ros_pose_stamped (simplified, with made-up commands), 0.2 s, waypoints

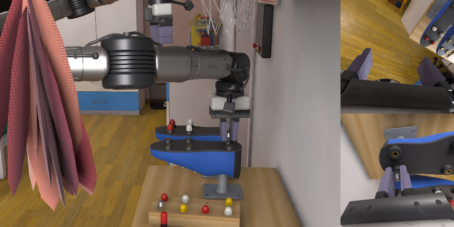R 672 -22 151, 0 0 -100, -99 11 0, 14. L 544 297 361, 5 -4 -100, 13 -99 4, 94. Camera 375 -1044 500, 14 95 -27, 99 -15 -1
right_pose: {position: {x: 0.6724, y: -0.0216, z: 0.1508}, orientation: {x: -0.668, y: 0.744, z: 0.000, w: 0.001}}
right_gripper: {position: 0.0144}
left_pose: {position: {x: 0.5444, y: 0.2966, z: 0.3614}, orientation: {x: 0.997, y: 0.065, z: 0.022, w: 0.019}}
left_gripper: {position: 0.0940}

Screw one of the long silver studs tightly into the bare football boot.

right_pose: {position: {x: 0.6735, y: -0.0218, z: 0.1509}, orientation: {x: -0.437, y: 0.900, z: 0.000, w: 0.001}}
right_gripper: {position: 0.0104}
left_pose: {position: {x: 0.5445, y: 0.2968, z: 0.3617}, orientation: {x: 0.998, y: 0.064, z: 0.022, w: 0.019}}
